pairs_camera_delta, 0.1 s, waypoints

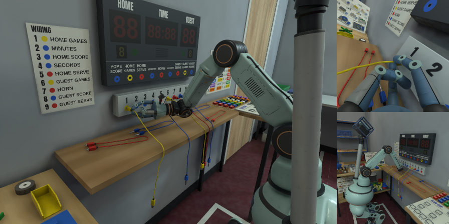R -157 -4 879, -94 5 -33, -33 -32 89, 14, tips 0 27 100, 10 3 147, -7 3 146. Base. Camera 1262, 5 -95 -32

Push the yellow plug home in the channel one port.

position x=+1 y=+0 z=-1 rotation rx=-0.1 ry=+0.4 rz=-0.2 grip=-13 thumb thumb_x=+0 thumb_y=+0 thumb_z=+0 index index_x=-9 index_y=-3 index_z=-4 middle middle_x=+14 middle_y=-5 middle_z=-8 | base forward=+0 left=+0 turn_left=+0.0
